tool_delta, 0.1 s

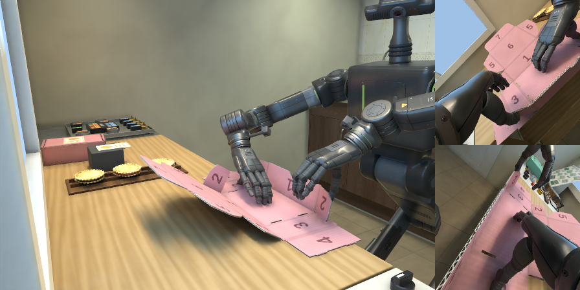R 90 386 929, -5 100 -4, 39 -2 -92, 96, tips 15 -37 106, 21 130 107, 4 131 107, -12 131 104, -31 124 84. L 215 311 752, -23 97 -4, 96 23 17, 70, tips 16 -3 124, 21 -88 125, 4 -88 125, -12 -89 122, -27 -91 109. Base. Camera 1223, -1 24 97, 100 3 0

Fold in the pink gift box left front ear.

R503498513502501499500t500504503i500500500m502490506r500500500l500501499 L513472505486499492498t499497501i500500500m500500500r500500500l500499500 B500500500
